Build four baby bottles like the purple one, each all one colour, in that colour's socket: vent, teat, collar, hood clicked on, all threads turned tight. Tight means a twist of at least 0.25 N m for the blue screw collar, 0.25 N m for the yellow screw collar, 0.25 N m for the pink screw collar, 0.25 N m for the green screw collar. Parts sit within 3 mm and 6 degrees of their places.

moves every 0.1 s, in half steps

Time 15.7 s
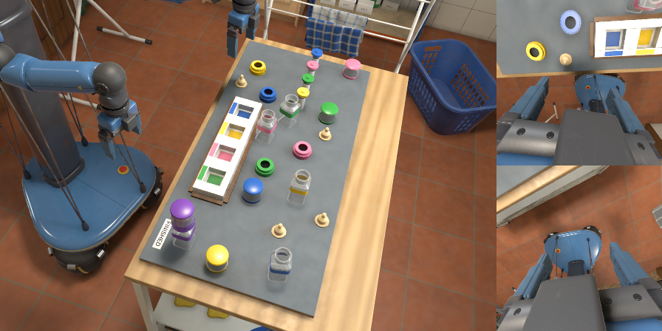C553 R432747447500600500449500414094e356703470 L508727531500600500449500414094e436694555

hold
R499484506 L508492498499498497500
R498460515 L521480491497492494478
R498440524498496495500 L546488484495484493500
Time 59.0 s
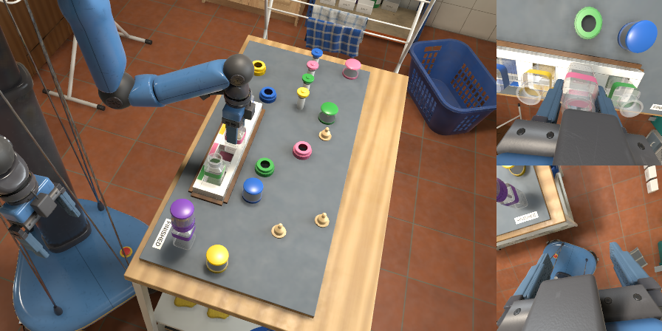C553 R416722364530595487461500408094e339714397 L507747460502600499469500405050e430714464

L452516500500496504500
L478512499
L496506500501498503500
hold
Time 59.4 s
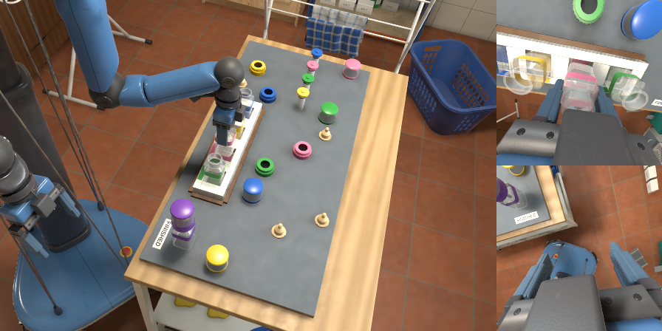C553 R416722364530595487461500408094e339714397 L500750460500600499471499404050e424714464

hold
L498512499500498500500
L498526499501494498500
L500530500
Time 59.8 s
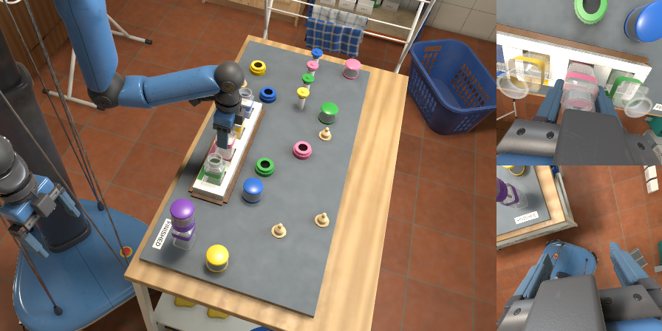C553 R416722364530595487461500408094e339714397 L500753460500600500473500404050e423714464

L500528500
L500524500
L500520500
L500512500
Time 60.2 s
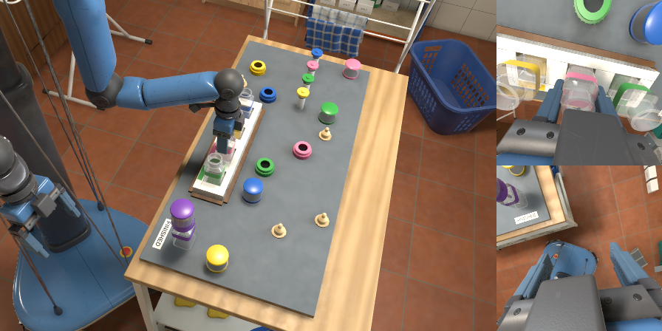C553 R416722364530595487461500408094e339714397 L500759460500600500474500404050e421714465

hold
hold
L499500502500500500515
hold
hold
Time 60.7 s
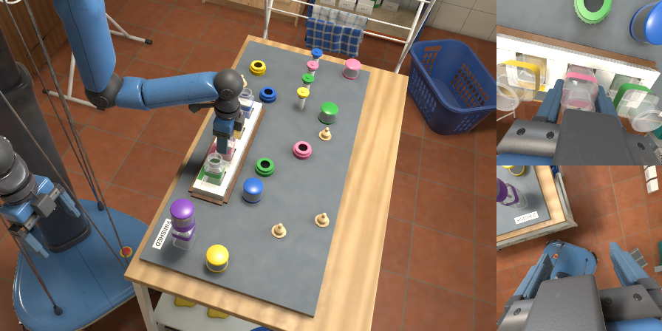C553 R416722364530595487461500408094e339714397 L500759460500600500473500404050e421714465

L500500500
hold
hold
L500482500
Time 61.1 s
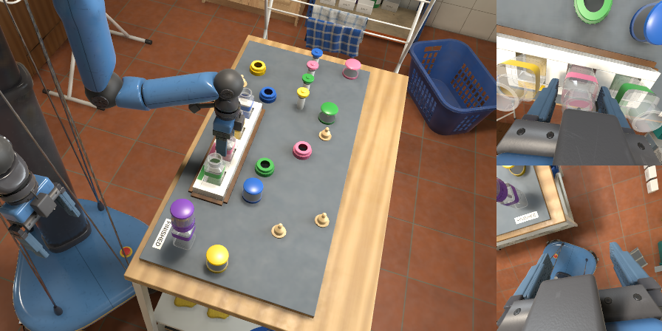C553 R416722364530595487461500408094e339714397 L500758460500600500474500404065e421714465

L500454500
L497428501499500493500
L490412501499500481500
L503424515497492480493
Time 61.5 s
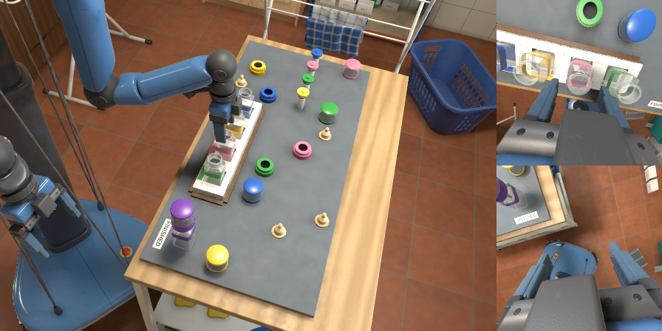C553 R416722364530595487461500408094e339714397 L499742461509600499474502403065e420714465

L537460541498478487500
L563492560498470499500
L573510566499468506500
L577518566500468509500
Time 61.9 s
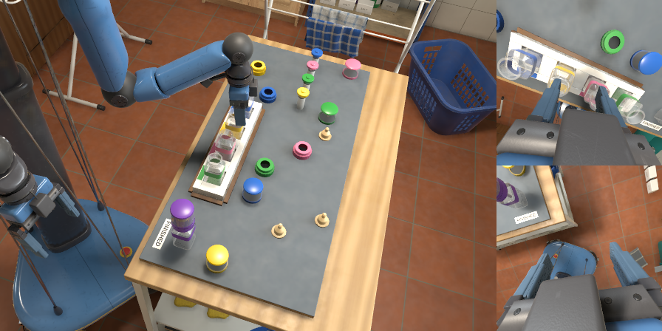C553 R416722364530595487461500408094e339714397 L510740472510599500494501400058e432714465

L576518565500468509500
L572516568500466504500
L569514569501464498500
L571516570501464494500
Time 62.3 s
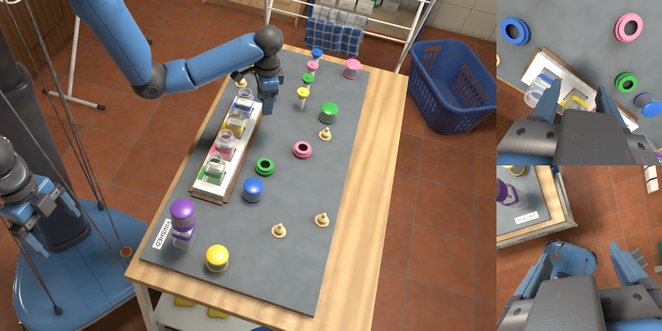C553 R416722364530595487461500408094e339714397 L529744489507600501523500403058e449710470

L573518571501464494500
L575518572503464495500
L576518570504464493500
L576518570504462493500
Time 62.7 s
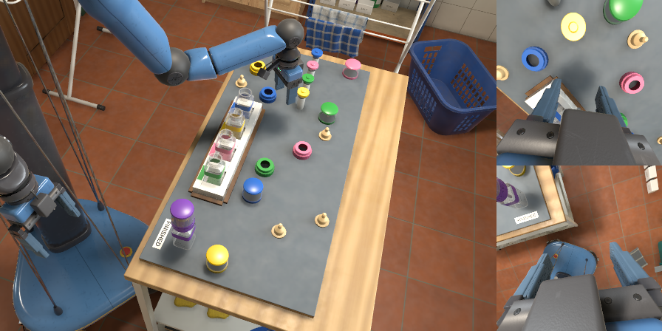C553 R416722364530595487461500408094e339714397 L545749505509599505549500413058e463704477

L574518569504462493500
L568514563505466496500
L558512553505472496500
L538508535503482495500
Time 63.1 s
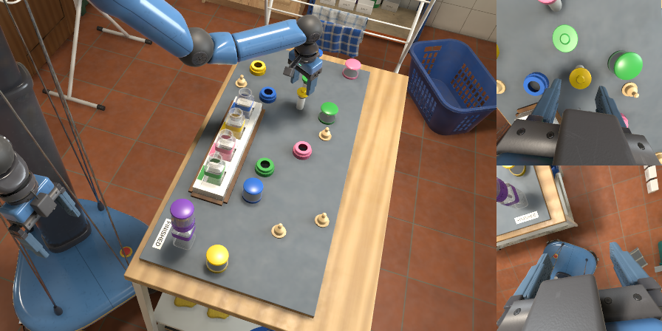C553 R416722364530595487461500408094e339714397 L559752519510599510569500427058e477693485

L515504513
L503500502501498498500
hold
hold
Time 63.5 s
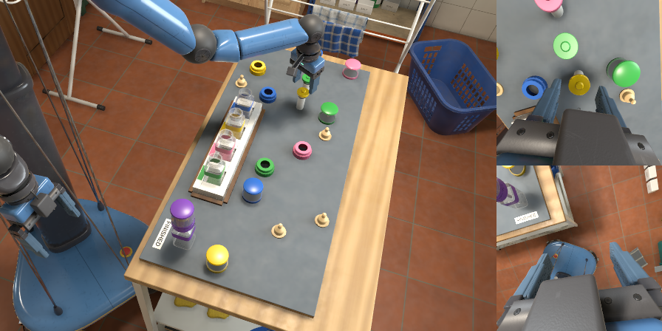C553 R416722364530595487461500408094e339714397 L560752520511599510570500429058e479691486

hold
L501502498
hold
hold
L500500500
